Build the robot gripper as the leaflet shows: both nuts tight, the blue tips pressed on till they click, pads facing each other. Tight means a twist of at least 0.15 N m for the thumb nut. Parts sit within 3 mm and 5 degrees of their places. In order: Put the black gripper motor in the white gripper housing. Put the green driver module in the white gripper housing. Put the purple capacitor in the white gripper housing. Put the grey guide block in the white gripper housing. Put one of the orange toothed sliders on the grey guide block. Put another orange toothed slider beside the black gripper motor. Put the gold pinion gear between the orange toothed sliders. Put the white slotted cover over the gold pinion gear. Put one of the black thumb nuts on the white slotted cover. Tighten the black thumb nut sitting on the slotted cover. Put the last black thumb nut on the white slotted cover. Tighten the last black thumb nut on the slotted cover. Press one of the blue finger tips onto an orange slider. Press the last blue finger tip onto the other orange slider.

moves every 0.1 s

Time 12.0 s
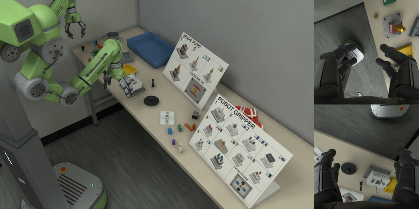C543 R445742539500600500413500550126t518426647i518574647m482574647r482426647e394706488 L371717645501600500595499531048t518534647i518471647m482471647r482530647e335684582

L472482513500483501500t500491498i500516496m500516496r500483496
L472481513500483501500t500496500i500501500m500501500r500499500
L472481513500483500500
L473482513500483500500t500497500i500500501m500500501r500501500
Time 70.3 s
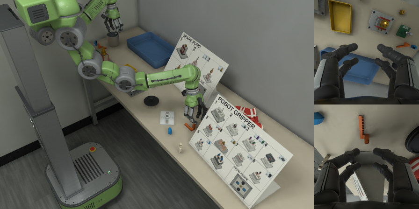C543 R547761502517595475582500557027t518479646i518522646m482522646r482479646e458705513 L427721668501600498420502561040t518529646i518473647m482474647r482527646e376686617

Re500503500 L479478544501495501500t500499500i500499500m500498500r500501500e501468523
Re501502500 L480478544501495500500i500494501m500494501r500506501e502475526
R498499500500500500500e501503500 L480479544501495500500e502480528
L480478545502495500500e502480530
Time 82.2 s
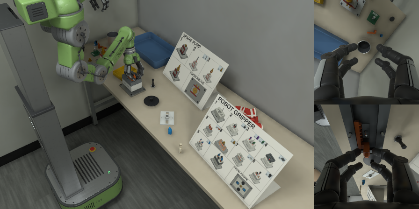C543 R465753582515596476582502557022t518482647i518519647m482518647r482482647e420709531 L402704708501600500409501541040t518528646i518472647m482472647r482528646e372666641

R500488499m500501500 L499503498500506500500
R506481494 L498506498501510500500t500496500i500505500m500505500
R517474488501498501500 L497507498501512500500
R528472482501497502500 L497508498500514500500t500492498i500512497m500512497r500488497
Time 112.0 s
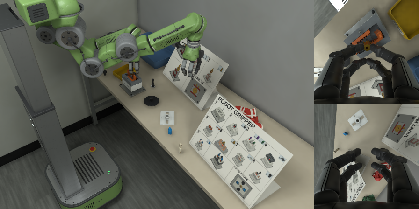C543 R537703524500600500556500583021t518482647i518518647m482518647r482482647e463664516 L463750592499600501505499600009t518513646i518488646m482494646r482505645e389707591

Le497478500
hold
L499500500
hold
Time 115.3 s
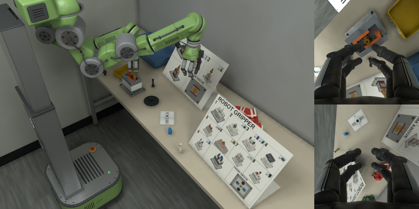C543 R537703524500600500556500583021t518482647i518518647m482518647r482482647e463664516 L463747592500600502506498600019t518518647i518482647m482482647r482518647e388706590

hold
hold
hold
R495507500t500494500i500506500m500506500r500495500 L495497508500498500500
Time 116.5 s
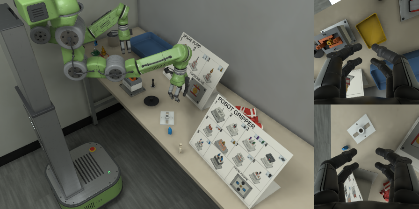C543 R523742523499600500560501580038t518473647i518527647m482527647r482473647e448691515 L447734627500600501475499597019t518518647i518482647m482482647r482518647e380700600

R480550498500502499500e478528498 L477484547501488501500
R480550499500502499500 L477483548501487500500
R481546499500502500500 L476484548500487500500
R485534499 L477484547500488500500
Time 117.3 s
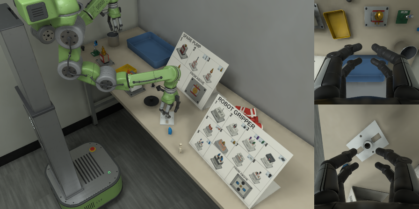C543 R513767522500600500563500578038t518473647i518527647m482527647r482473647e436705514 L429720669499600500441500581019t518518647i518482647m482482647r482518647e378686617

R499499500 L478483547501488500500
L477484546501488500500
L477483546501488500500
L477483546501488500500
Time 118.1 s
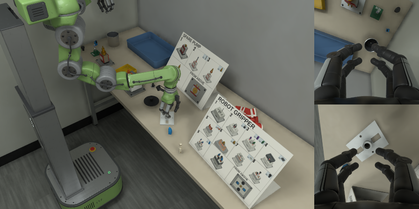C543 R513767523500600500563500578038t518473647i518527647m482527647r482473647e436705514 L410706710500600499415500553019t518518647i518482647m482482647r482518647e378671645

L473487512501486500500
L479491495501489500500
L488495485501493500500
L495498488
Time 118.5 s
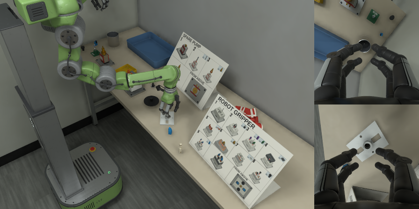C543 R513767523500600500563500578038t518473647i518527647m482527647r482473647e436705514 L403703709500600500409500541019t518518647i518482647m482482647r482518647e374669643

L499500495
hold
hold
hold
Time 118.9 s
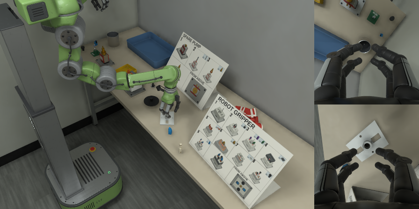C543 R513767523500600500563500578038t518473647i518527647m482527647r482473647e436705514 L403704709500600500409500541019t518518647i518482647m482482647r482518647e374669643

hold
L498498497
hold
hold
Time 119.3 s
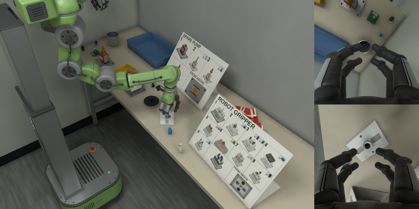C543 R513767523500600500563500578038t518473647i518527647m482527647r482473647e436705514 L402703708500600500409500541019t518518647i518482647m482482647r482518647e373668642

hold
L500499499
hold
R500503499
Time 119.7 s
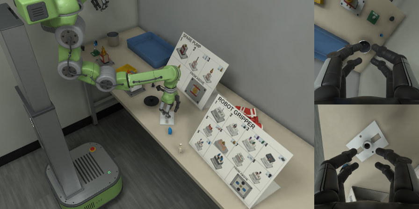C543 R513768523500600500563500578038t518473647i518527647m482527647r482473647e436705514 L403703708500600500409500541019t518518647i518482647m482482647r482518647e373668642

R501509500
R501514500
R500518500
R500520500
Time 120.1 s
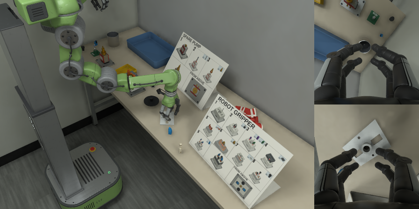C543 R514775523500600500563501578038t518473647i518527647m482527647r482473647e437707514 L403703708500600500409500541019t518518647i518482647m482482647r482518647e373668642

R500517500
R499511499
hold
hold
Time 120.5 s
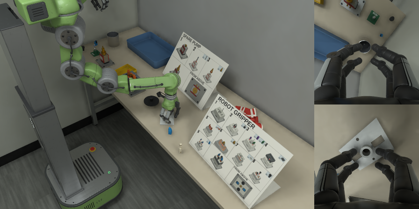C543 R514779523500600500563500578038t518473647i518527647m482527647r482473647e437708514 L403703708500600500409500541019t518518647i518482647m482482647r482518647e373668642

hold
Rt500506500i500494500m500494500r500506500
Rt500511500i500489500m500489500r500512500
Rt500512500i500488500m500488500r500512500
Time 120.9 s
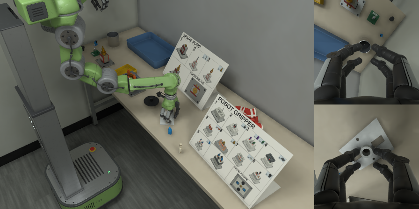C543 R514779523500600500563500578024t518481647i518520647m482520647r482480647e437708514 L403703708500600500409500541019t518518647i518482647m482482647r482518647e373668642

Rt500503499i500498499m500498499r500502499
Rt500505498i500491497m500493497r500507497
Rt500512495i500481492m500485493r500515493
Rt500518492i500473488m500477489r500523489
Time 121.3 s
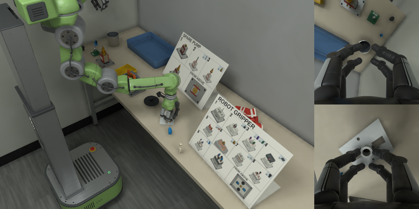C543 R514779523500600500563500578019t518482646i518518646m482508642r482492642e437708514 L403703708500600500409500541019t518518647i518482647m482482647r482518647e373668642

Ri500475489m500483492r500517492
R499497500t500519492i500474488m500487494r500513494
R499492500
R500485499
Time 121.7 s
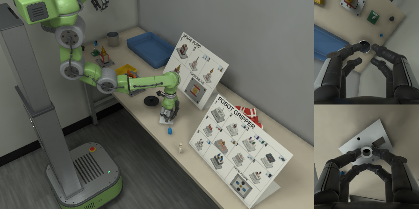C543 R514776523500600500563500578018t519483646i518518646m482506641r482495642e437708514 L403703708500600500409500541019t518518647i518482647m482482647r482518647e373668642

R500478499
R499477499
R499482499
R499489499
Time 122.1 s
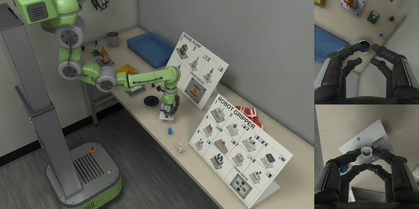C543 R514768523500600500563500578018t519483646i518518646m482506641r482495642e437706514 L403703708500600500409500541019t518518647i518482647m482482647r482518647e373668642

hold
hold
hold
hold
R495495505500497500500
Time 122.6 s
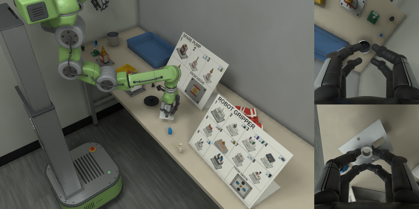C543 R514767523500600500563500578018t519483646i518518646m482506641r482495642e437705514 L403703708500600500409500541019t518518647i518482647m482482647r482518647e373668642

R490490513500495500500
R483482523500492500500
R477477531500489500500
R474474537500487501500
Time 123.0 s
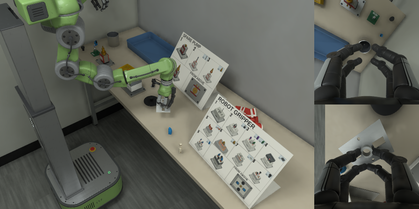C543 R507761533501600499553500585018t519483646i518518646m482506641r482495642e432704516 L403703708500600500409500541019t518518647i518482647m482482647r482518647e373668642

R473473538500487501500
R473473539500487501500
R472474539501487501500
R471478540501486501500
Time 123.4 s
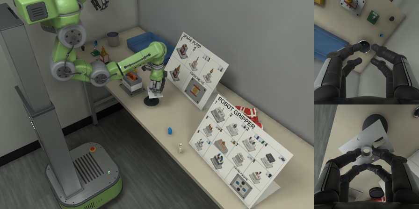C543 R496749550500600499536501593018t519483646i518518646m482506641r482495642e427700519 L403703708500600500409500541019t518518647i518482647m482482647r482518647e374668642

R470482541500486501500
R470487543500486501500
R469492543501487501500
R469496544501487501500
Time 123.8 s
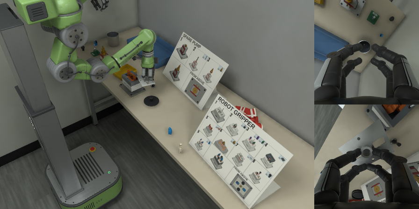C543 R483743569500600499516501599018t519483646i518518646m482506641r482495642e424698523 L403703708500600500409500541019t518518647i518482647m482482647r482518647e374668642

R469498543500487500500
R469499542500487500500
R471500539501488501500
R480503528501491501500
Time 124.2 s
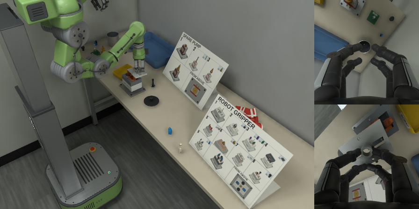C543 R470743588501600498497502600018t519483646i518518646m482506641r482495642e424698530 L403703708500600500409500541019t518518647i518482647m482482647r482518647e373668642

R489506515501495501500
R495504506
R499501500501499500500
hold
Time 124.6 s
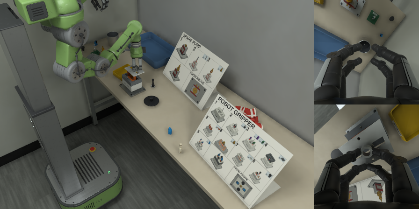C543 R468745593500600499492501600018t519483646i518518646m482506641r482495642e424699532 L403703708500600500409500541019t518518647i518482647m482482647r482518647e373668642

R500500498501500500500
hold
hold
hold
hold
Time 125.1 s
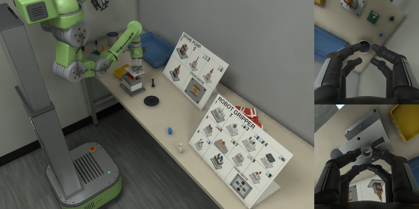C543 R468745593500600499492501600018t519483646i518518646m482506641r482495642e424699532 L403703708500600500409500541019t518518647i518482647m482482647r482518647e373668642

R500499498
hold
R500499498
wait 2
R490501498500502499500
R481502498501503499500
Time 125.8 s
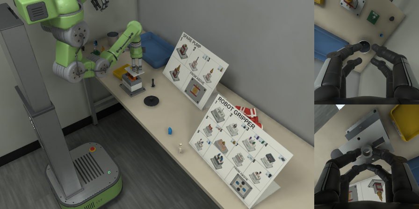C543 R466745593501600499493501600018t519483646i518518646m482506641r482495642e423700531 L403703708500600500409500541019t518518647i518482647m482482647r482518647e373668642

R485502498
R494502498
R499503498
R501504499
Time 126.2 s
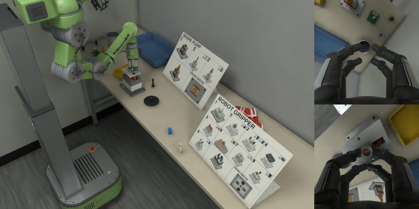C543 R462746592501600500494500600018t519483646i518518646m482506641r482495642e421701529 L402703708500600500409500541019t518518647i518482647m482482647r482518647e373668642

R501506499
R500509499
R499509498 L499499498
R499506499
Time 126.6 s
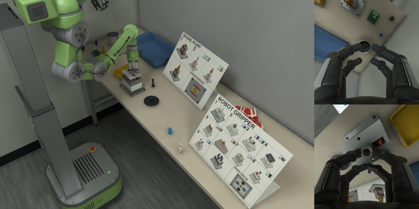C543 R463750593501600500494500600018t519483646i518518646m482506641r482495642e421703529 L403703708500600500409500541019t518518647i518482647m482482647r482518647e373668642

R500503499
hold
hold
R500501498500499500500
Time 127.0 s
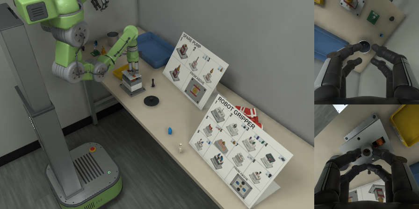C543 R463751593501600500494500600018t519483646i518518646m482506641r482495642e421703529 L403703708500600500409500541019t518518647i518482647m482482647r482518647e373668642

R501502498500498500500
R500503499
R500504499
R499503499
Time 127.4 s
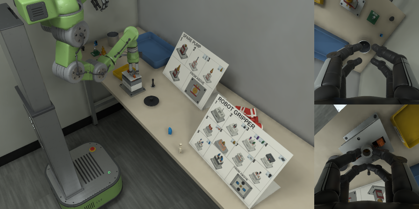C543 R463753593501600500493500600018t519483646i518518646m482506641r482495642e421704529 L403703708500600500409500541019t518518647i518482647m482482647r482518647e373668642

R499502498
R500501498
hold
R501500498
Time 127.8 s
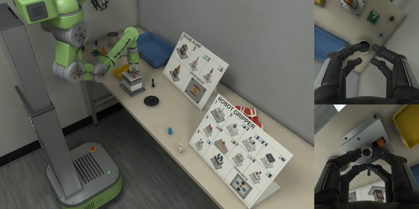C543 R463753593501600500493500600018t519483646i518518646m482506641r482495642e421704529 L403703708500600500409500541019t518518647i518482647m482482647r482518647e373668642

R501501499
hold
R499500499
R499502499
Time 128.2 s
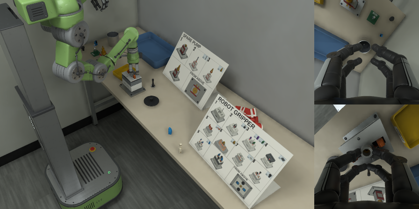C543 R463754593501600500493500600018t519483646i518518646m482506641r482495642e421704529 L403703708500600500409500541019t518518647i518482647m482482647r482518647e373668642

R500504498
R500505498
R499505498
hold
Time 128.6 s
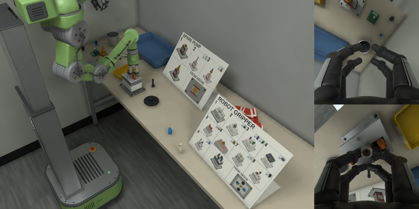C543 R463756593501600500493500600018t519483646i518518646m482506641r482495642e420705528 L403703708500600500409500541019t518518647i518482647m482482647r482518647e373668642

Re500489501
Re500490500 Le501501501
hold
hold
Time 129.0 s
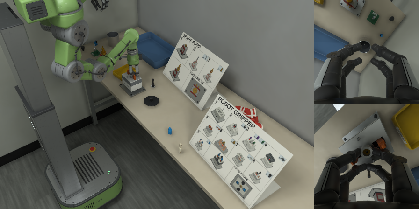C543 R463756593501600500493500600018t519483646i518518646m482506641r482495642e420703528 L403704708500600500409500541019t518518647i518482647m482482647r482518647e373668642

Rt500514495i501480492m500490496r500510496
Rt500505499i500493498m500497499r500503499
Rt500499500i500501500m500501500r500499500
Rt500499500i500501500
Rt500498500i500501500m500501500r500499500
Rt500498500i500502500m500502500r500498500
Rt500496500i500504500m500503500r500497500
hold
Rt500497500i500504501
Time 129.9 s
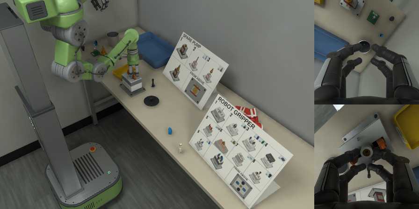C543 R463756593501600500493500600027t519479646i518522646m482510642r482490642e420703528 L403703708500600500409500541019t518518647i518482647m482482647r482518647e373669642

Rt500497500
R500499499 L501499498t500502500i500498500m500498500r500502500
R500492499t500500499i500503501 L508499496500498500500t500508500i500492500m500492500r500508500
R501482498t500502500 L518499493500496500500t500509500i500491500m500491500r500509500
R509472493i500499500m500506502r500494502 L532499489500495500500
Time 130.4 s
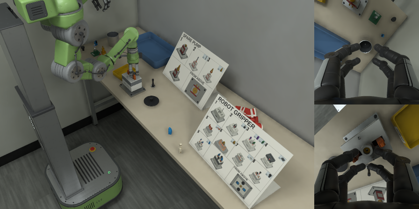C543 R463752592501600500493500600031t519477646i518524647m482510642r482490642e420702528 L406704707500600500408500538032t518524647i518477647m482476647r482524647e375668642

R519466485t500501501m500509503r500491503 L544498485500493500500
R531469477499501500500t500500501m500509503r500490503 L551498483501491500500
R539475472m500507502r500493502 L552501481501491500500
R542478470500501500500t500499500 L547507475500490499500
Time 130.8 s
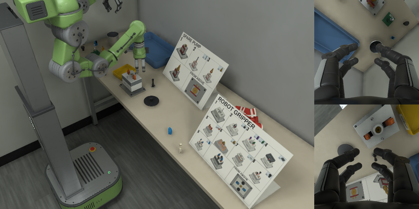C543 R475740584501600500493500600029t519478647i518523647m482520645r482480646e424695528 L427704700499600500404499527038t518527647i518473647m482473647r482527647e386669641

R542478469500501500500m500503501r500498501 L537515468500488499500
R541478469r500498501 L517524463500488499500
R541478469499501500500 L499531460500489499500
R541478469 L487534459500490500500
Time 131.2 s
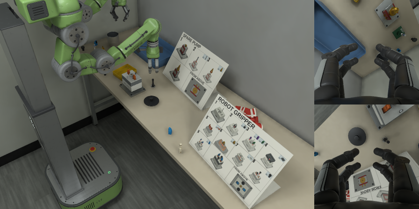C543 R493731570500600500495500600030t519477647i518523647m482522646r482478647e432688527 L437714685500600500400500509038t518527647i518473647m482473647r482527647e388679632

R541478470500501499500 L481536461500491500500
R541478470500502499500 L480536462500491500500
R541479471 L480536463499491500500
R542479471 L480537462499491500500
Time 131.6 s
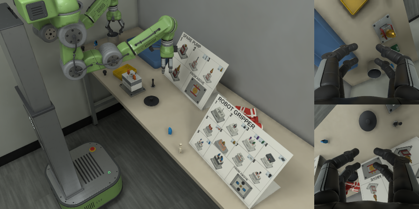C543 R511721557500600500497500600030t519477647i518523647m482522646r482477647e444680526 L428729669500600501400500495038t518527647i518473647m482473647r482527647e378695617

R542478470499501499500 L479537462499491501500
R541478470e531476496 L479536463499491501500
R541478470500501499500 L479536462499491500500
R540478470500501499500 L479536462499491500500
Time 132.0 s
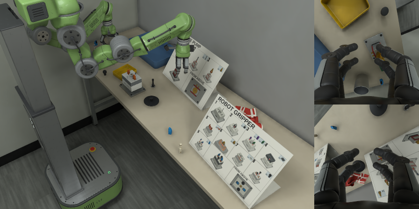C543 R530712543499600500498500600030t519477647i518523647m482522646r482477647e458670524 L420745652500600501402500481038t518527647i518473647m482473647r482527647e366710604

R537477469500501499500 L479536463499492501500
R520481464500502499500 L480535464499492501500
R502485462 L482533466500492500500
R489491470 L485525474500494500500
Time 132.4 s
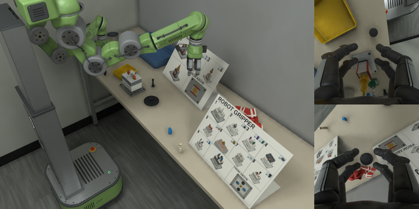C543 R539704528499600500500500600030t519477647i518523647m482522646r482477647e466662518 L411761637499600501405500469038t518527647i518473647m482473647r482527647e352721592

R484495483 L489515483499496500500
R489498494 L494508493
L498503499
hold
